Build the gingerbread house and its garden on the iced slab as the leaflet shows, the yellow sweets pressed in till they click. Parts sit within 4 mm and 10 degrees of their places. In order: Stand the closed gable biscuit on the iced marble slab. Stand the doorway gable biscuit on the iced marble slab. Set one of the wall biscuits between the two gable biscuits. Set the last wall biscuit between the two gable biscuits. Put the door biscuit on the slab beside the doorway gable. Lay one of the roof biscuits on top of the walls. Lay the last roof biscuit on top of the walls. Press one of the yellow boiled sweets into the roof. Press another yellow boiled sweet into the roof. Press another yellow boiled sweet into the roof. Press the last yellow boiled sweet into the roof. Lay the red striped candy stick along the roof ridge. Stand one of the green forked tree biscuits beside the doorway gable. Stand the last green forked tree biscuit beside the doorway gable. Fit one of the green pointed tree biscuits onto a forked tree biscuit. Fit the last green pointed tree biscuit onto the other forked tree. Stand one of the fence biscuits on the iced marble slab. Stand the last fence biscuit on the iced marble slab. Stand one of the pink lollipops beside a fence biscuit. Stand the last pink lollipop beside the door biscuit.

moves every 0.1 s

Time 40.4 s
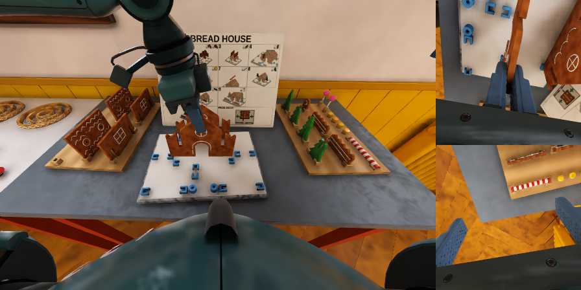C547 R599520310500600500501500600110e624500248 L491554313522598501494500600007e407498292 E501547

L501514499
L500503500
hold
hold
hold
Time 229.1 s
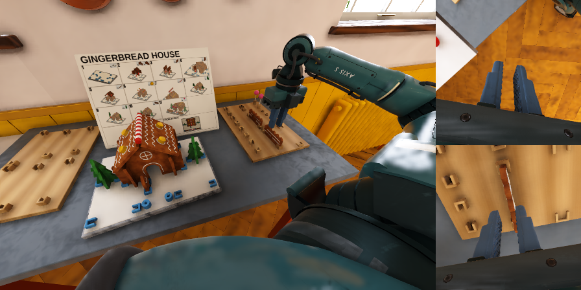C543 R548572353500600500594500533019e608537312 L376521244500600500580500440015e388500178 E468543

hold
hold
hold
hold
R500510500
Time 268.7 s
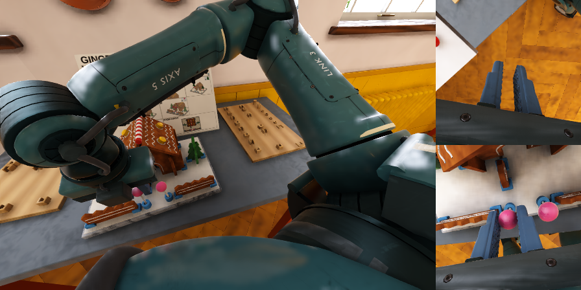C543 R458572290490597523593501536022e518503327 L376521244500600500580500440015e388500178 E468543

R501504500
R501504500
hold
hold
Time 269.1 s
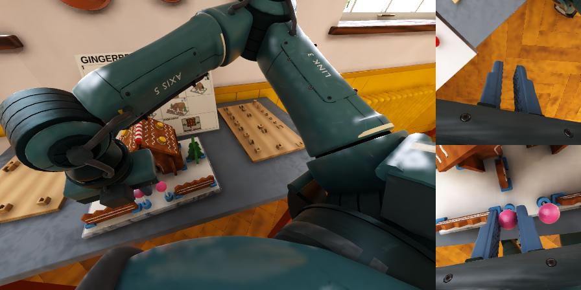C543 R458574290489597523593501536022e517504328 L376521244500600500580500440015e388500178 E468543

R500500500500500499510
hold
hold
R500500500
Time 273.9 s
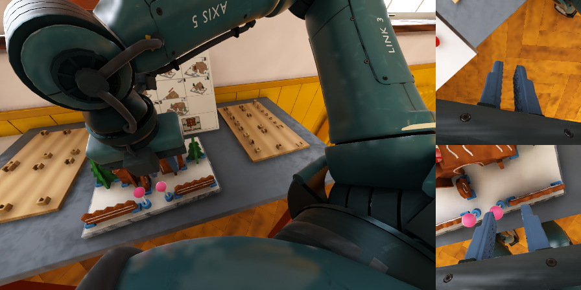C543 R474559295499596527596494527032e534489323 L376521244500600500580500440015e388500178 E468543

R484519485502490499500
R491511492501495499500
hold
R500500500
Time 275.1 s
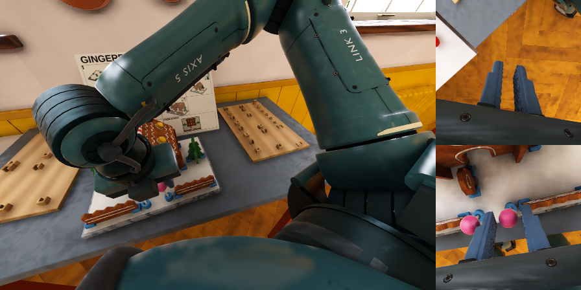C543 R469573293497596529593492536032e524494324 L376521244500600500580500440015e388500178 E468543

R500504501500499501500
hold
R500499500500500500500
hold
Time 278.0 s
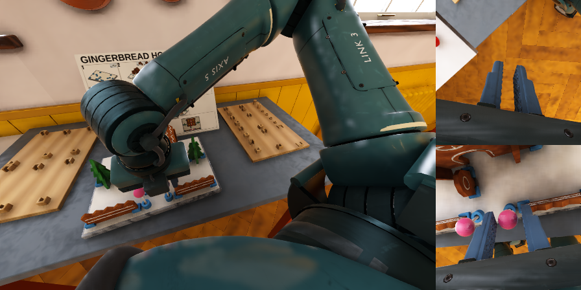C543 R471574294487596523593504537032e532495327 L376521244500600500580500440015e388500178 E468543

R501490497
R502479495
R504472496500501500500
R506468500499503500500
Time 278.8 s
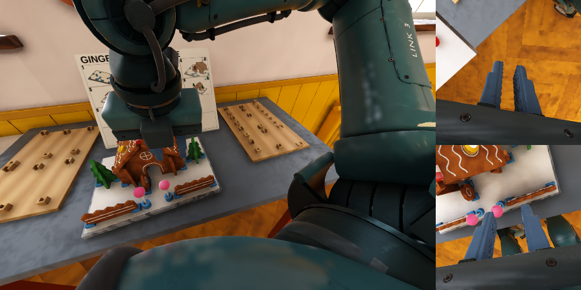C543 R479550300490597520598506520032e550491326 L375521244500600500580500440015e388500178 E468543

R527473525496518500500
R527476525496518500500e533504496
R527478525495517499500e531504495
R527478525495517499528
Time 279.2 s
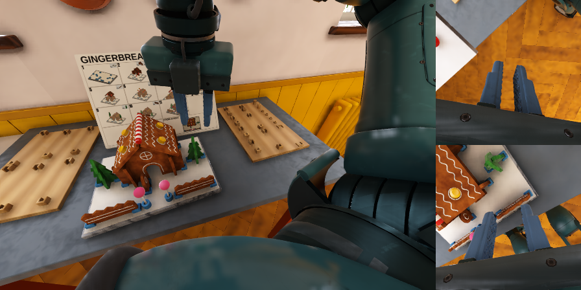C543 R491539311495599515600506492032e566493324 L376521244500600500580500440015e388500178 E468543

R527478524496518500500
R527479524496518500500
R527480525496517500500
R526481525495517499500
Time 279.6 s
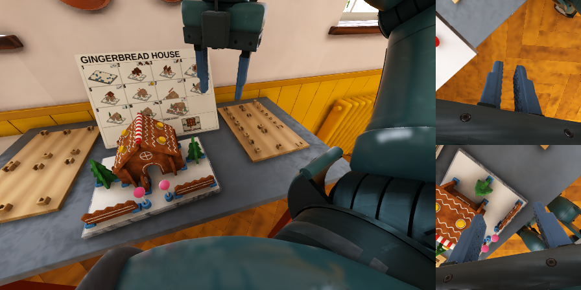C543 R503529322498600509594505466060e576497323 L376521244500600500580500440015e388500178 E468543

R526481524495517499500
R525482524496517500500
R522487521497514500500
R517492516498511499500
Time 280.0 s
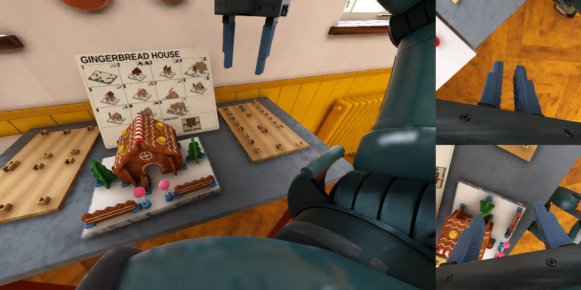C543 R514522332499600502582502443060e581500322 L376521244500600500580500440015e387500178 E468543

R509496508499506499500
R502499502500502500500
hold
hold
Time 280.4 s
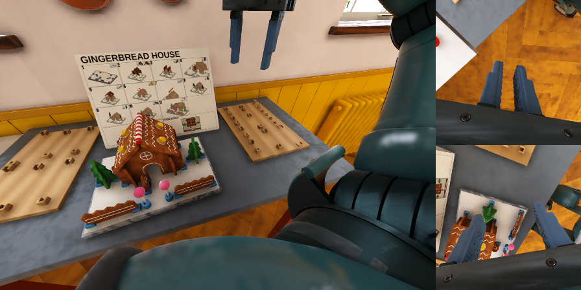C543 R516521334499600501579501439060e582501322 L376521244500600500580500440015e388500178 E468543

hold
hold
hold
hold
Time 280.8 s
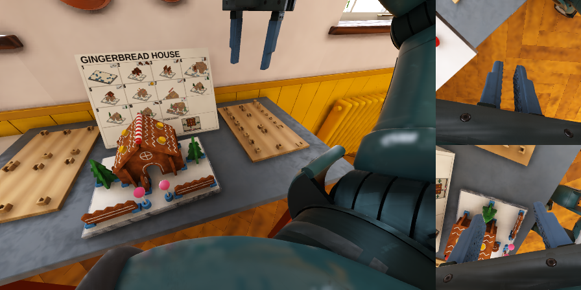C543 R516521334499600502579501439060e582501322 L376521244500600500580500440015e388500178 E468543

hold
hold
hold
hold
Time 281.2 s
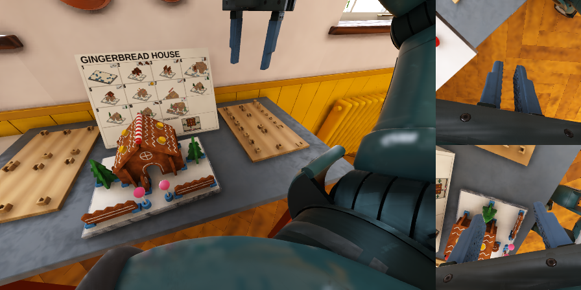C543 R516521334499600502579501439060e582501322 L376521244500600500580500440015e388500178 E468543

done
